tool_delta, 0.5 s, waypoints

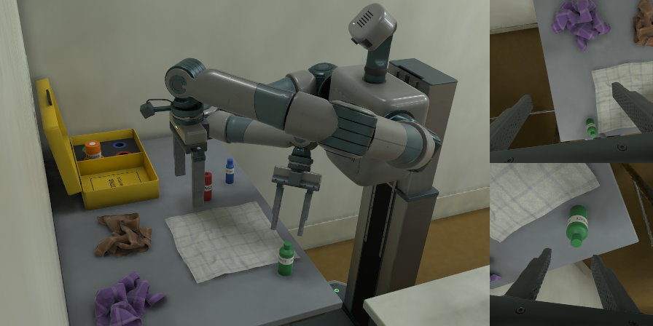R 151 895 1212, -16 87 -47, 95 0 -31, 64. L -104 660 1046, 0 100 0, -38 0 93, 128. Base. Camera 1045, 2 49 87, 100 -4 0

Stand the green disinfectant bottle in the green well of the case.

R534507573 L500500500 B500500500
